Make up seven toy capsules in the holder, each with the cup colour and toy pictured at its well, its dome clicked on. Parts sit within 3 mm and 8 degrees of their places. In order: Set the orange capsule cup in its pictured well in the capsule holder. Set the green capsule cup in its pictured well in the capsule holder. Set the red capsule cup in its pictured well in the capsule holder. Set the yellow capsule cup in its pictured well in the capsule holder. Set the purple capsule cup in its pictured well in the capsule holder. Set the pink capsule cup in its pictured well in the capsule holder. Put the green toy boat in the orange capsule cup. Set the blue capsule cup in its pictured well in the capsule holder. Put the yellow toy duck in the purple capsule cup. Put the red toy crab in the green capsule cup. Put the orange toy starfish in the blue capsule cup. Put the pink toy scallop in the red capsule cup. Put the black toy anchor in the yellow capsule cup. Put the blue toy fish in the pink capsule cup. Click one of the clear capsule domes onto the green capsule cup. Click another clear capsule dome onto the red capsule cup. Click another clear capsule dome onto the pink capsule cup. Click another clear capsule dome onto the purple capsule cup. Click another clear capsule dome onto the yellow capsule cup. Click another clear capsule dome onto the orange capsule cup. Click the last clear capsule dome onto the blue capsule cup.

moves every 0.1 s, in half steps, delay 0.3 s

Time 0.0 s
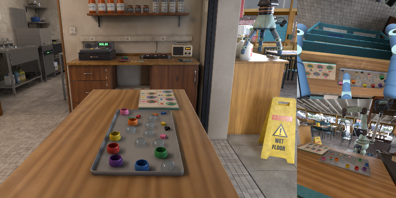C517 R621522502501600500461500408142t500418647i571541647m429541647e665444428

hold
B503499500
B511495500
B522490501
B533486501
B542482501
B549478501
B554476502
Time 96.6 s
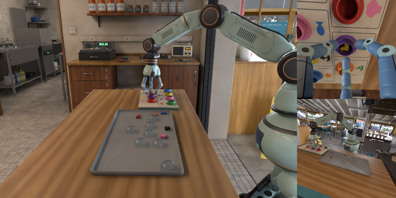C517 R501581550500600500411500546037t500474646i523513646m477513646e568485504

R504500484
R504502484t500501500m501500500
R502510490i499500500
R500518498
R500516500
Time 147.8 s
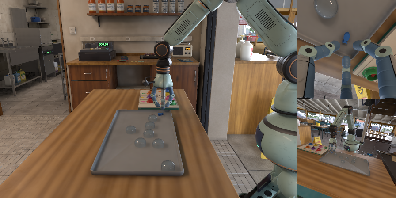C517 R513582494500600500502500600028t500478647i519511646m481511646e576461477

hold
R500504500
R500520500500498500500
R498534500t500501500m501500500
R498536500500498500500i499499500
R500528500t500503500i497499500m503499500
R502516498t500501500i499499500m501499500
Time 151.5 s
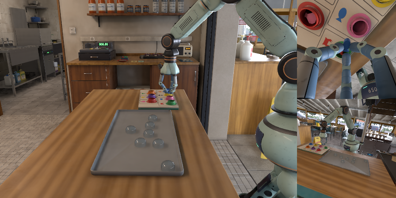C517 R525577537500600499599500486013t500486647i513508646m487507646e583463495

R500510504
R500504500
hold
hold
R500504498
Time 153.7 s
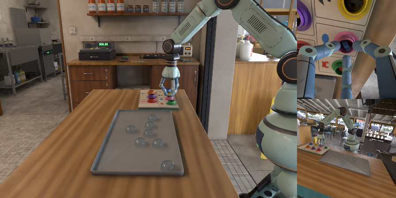C517 R526582545500600500594500465029t500477647i520511647m480511647e581468500

R500508500
hold
R500502500
hold
hold
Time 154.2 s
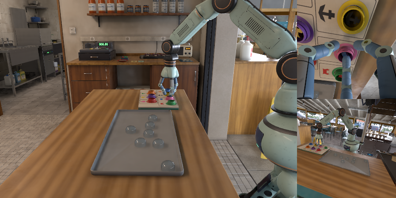C517 R526583549500600500594500465031t500477647i520512647m480512647e580470502

hold
R498502500
R498506500
R498508500
R498506500
R500500500
hold
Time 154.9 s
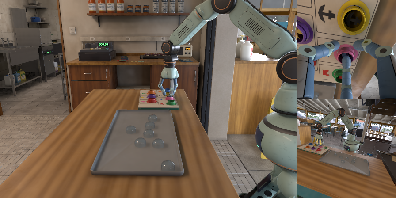C517 R525584549500600500594500465030t500477647i520512647m480511646e580471503

Rm498501501
Rm498501501
R500500500
hold
hold
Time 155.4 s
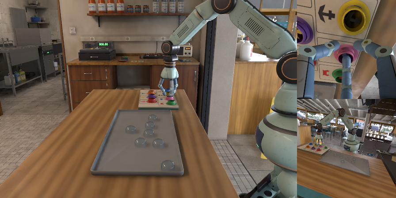C517 R525584549500600500594500465030t500477647i520512647m480511646e579471503

hold
R500500500500500498500
R498502500
R496502500
R494502498
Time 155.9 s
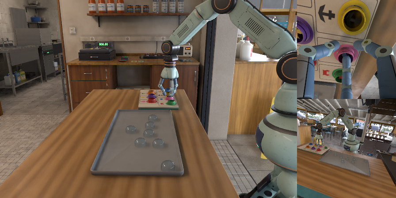C517 R526584549500600500594500465031t500477647i520512647m480512647e579471503

R494502498m498501501
hold
R498500500
hold
hold
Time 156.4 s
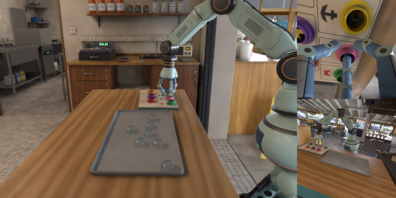C517 R524584549501600500594499465031t500477647i520512647m480512647e579471503

Rm498500500
hold
R500498500m498499500
R502496500
R508498504m500499500
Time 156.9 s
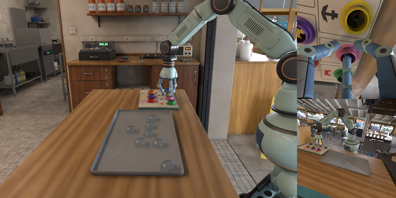C517 R524584549501600500594500465031t500477647i520512647m479512647e579471503

R514500506m501500500
R510502506
R504504502m501500500
Rm501500500
R498502500
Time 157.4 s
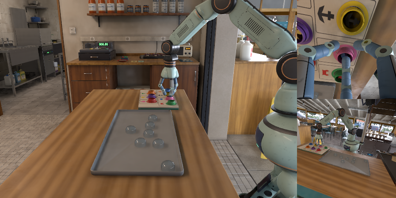C517 R526584550500600500594500465031t500477647i520512647m479512647e580471503

R496502500
R496502500
R494500498
R494500498
R496500500
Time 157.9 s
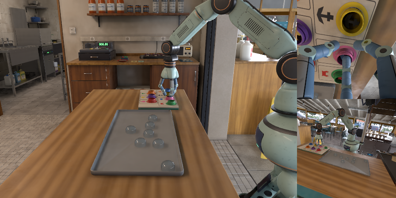C517 R526585550501600500594500465030t500477647i520512647m480511646e579471503

hold
hold
R500498498
R500496496
R502496488
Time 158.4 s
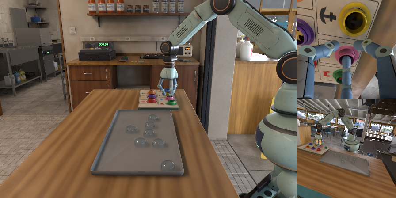C517 R525585550501600500594500465030t500477647i520512647m480512647e579472503

R506498482
R506502486
R502504494
hold
hold
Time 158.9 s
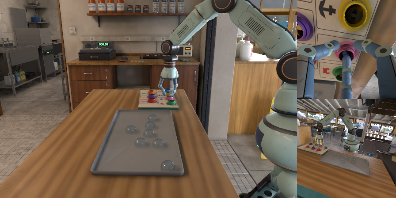C517 R526584547500600500594500465030t500477647i520512647m480512647e580470501

hold
hold
R502498502
R504496506
R506498512
R504500516
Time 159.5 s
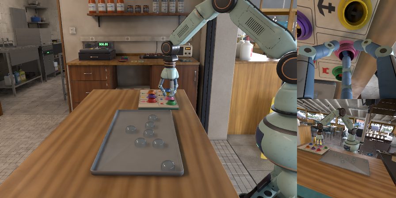C517 R526584547501600500594500465030t500477647i520512647m480512647e579470501

R500504510
R500506504
R500506500
hold
R498504498
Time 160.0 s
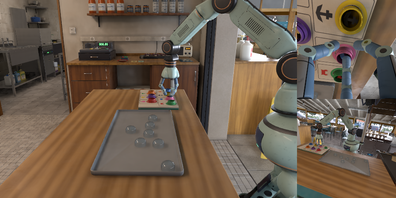C517 R526584549500600500594500465030t500477647i520512647m480511647e580471503

R496504500m498502501
R496502500m497502501
Rm496503502
R498502498
Rm495502502
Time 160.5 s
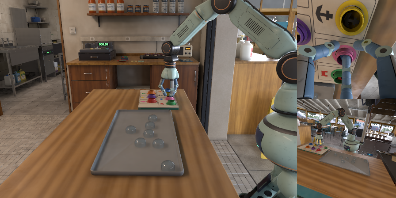C517 R526585549500600500594500465029t500477647i520512647m482510646e579471503

Rm495502502
Rm494502502
hold
R500498500m493503503
Rm493503503
R504498500
R506500500
R506502500m495503502
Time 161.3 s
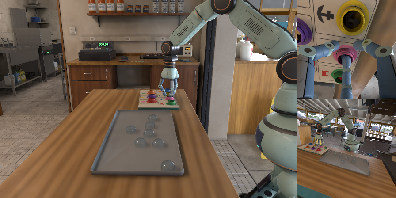C517 R526584549500600500594500465030t500477647i520512647m480512646e579471503

R502504500498500500500
R500506500m496503501
R500506500500500500500
hold
Rm497503502
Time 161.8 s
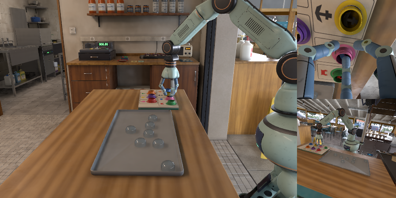C517 R527584549500600499594500465031t500477647i520512647m478511647e580470503

hold
Rm498503502
hold
R500502498
R498500498
R498498498m498503501
R500496500
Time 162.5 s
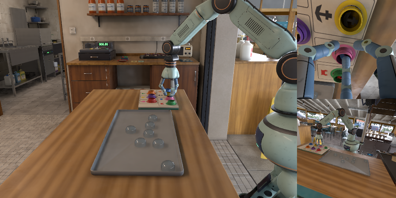C517 R527584549500600499594500465031t500477647i520512647m479512647e580471503

hold
R502500502m501499499
R502502502m502498499
R502506500
hold
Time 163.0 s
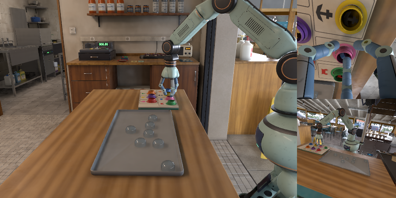C517 R527584549500600500594500465033t500477647i520512647m477514648e580470503

R500502500
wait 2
R498500504
R498500506
R498502504
hold
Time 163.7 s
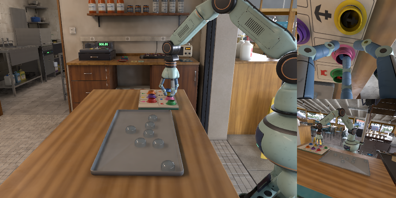C517 R527584549500600500594500465031t500477647i520512647m479513647e580470503

R500502500
hold
hold
hold
R498500498502500500500
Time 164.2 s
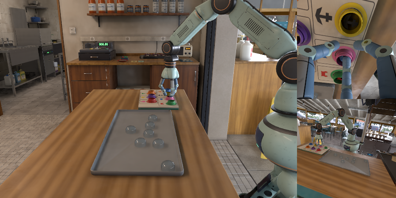C517 R527585550500600500594500465031t500477647i520512647m479512647e580471503

hold
R496498498
hold
R498500500
hold
hold
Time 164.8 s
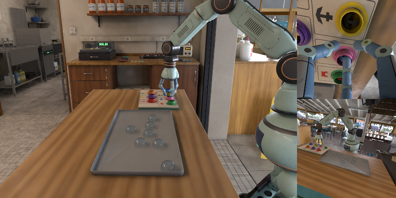C517 R526585550500600500594500465031t500477647i520512647m479512647e579471503

hold
R500498500
R500494500
R500492500
R498492498
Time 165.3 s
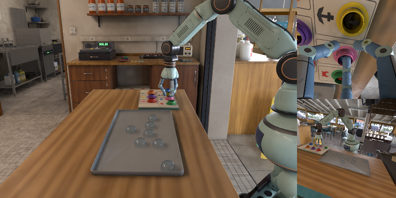C517 R526585550500600500594500465031t500477647i520512647m479512647e579471503

R494496494
R492500490
R494502494
R498504498
hold
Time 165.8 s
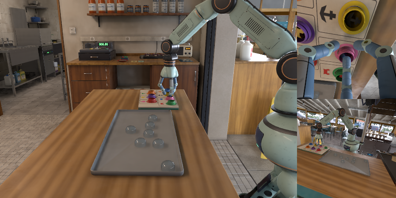C517 R525583549500600501594500465031t500477647i520512647m479512647e579470502

hold
hold
R500502500
R500508500
R500510500
R500500500
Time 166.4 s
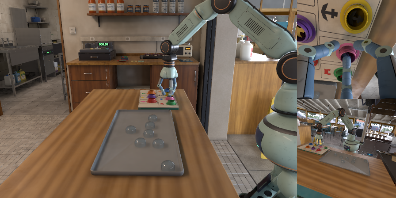C517 R524584548500600500594500465031t500477647i520512647m479512647e579471502

Rm499500501
hold
hold
hold
hold
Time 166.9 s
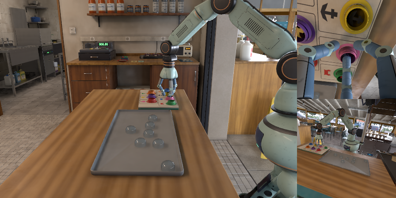C517 R524584548500600500594500465031t500477647i520512647m480512647e579471502

R500500502
R502502502498500500500
R504502504
R506500504
R506500504
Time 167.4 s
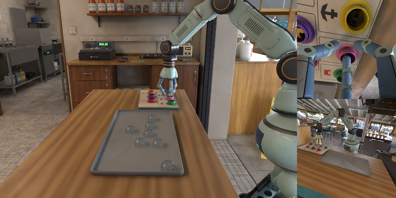C517 R525584549500600500594500465031t500477647i520512647m480511647e579471502

R506500504
R504500504
R504502504
hold
R502500502
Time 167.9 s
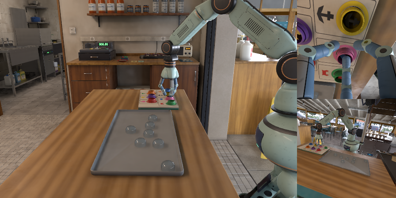C517 R526584550500600499594500465031t500477647i520512647m480511647e580471503

R502496502
R502494502
R502492498
R502492494
R502494484
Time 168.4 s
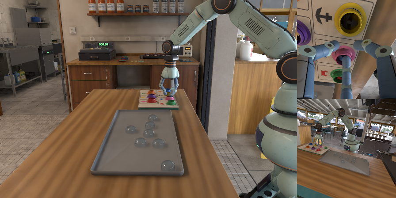C517 R527584550500600500594500465031t500477647i520512647m480512647e580471503

R504496478
R504498482
hold
hold
hold
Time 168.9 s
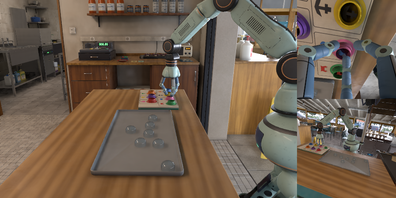C517 R528582547500600500594500465031t500477647i520512647m480512647e581468501

R488500506
R478500510
R482504508
R494508502
R500506500
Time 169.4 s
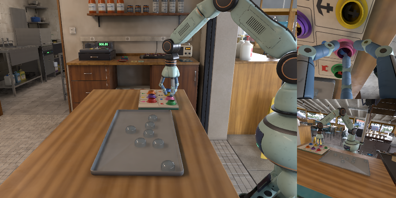C517 R526582547500600500594500465031t500477647i520512647m480512647e581469501

hold
hold
R500504500
R500508500
R500508500
R500504500
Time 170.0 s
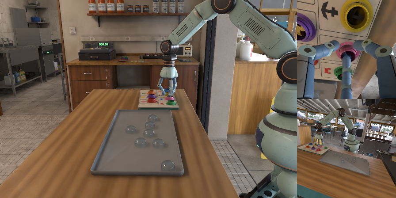C517 R524583548500600500594500465031t500477647i520512647m480512647e579471502

R500500500
hold
hold
hold
hold
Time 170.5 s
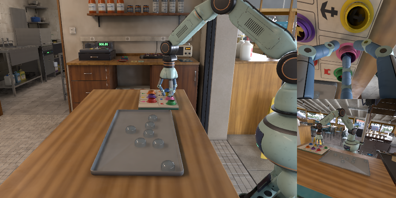C517 R524584548500600499594499465031t500477647i520512647m480512647e579471502

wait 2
R502502502502500502500
R504500504
R504500504
R504502504
R504500504
R502500504
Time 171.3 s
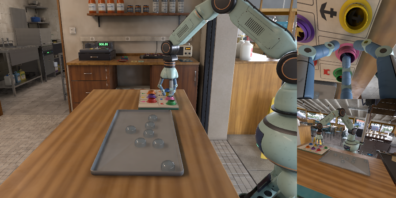C517 R525584548499600500594501465031t500477647i520512647m480511647e579471502

Rm500501500
hold
hold
hold
R500496500
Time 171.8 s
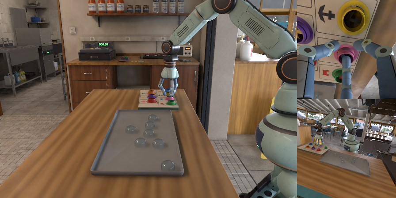C517 R526584549499600500594501465031t500477647i520512647m480512647e580471503

R500492498500500498500
R496494494
R492498490
R494502492
hold
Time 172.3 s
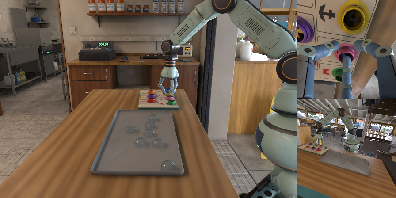C517 R525583549500600500594500465031t500477647i520512647m480512647e580470502

R500502500
hold
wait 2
R504502504
R506502508
R504502506
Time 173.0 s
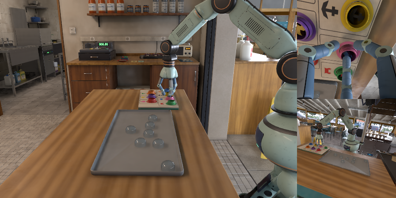C517 R524583548500600500594500465031t500477647i520512647m480512647e579470502

R502502502
R500502500
hold
hold
hold
